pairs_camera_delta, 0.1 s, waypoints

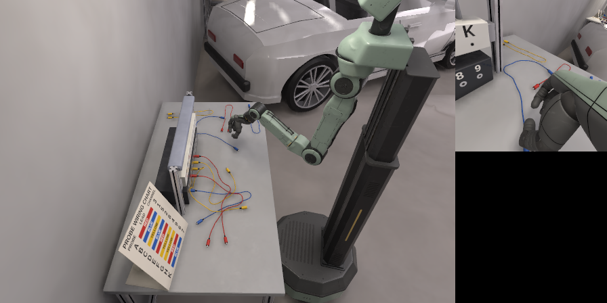R 22 -94 1661, -32 80 51, -30 -60 75, 12, tips 22 34 129, 23 79 131, 8 52 89, -13 49 79. Base. Camera 1977, -1 -73 -68

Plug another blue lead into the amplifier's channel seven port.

position x=-6 y=-3 z=+8 rotation rx=-3.0 ry=-15.3 rz=-13.2 grip=+1 thumb thumb_x=+0 thumb_y=+0 thumb_z=-1 index index_x=+0 index_y=+0 index_z=+0 middle middle_x=+0 middle_y=+1 middle_z=+0 ring ring_x=+0 ring_y=+0 ring_z=-1 | base forward=+0 left=+0 turn_left=+0.0
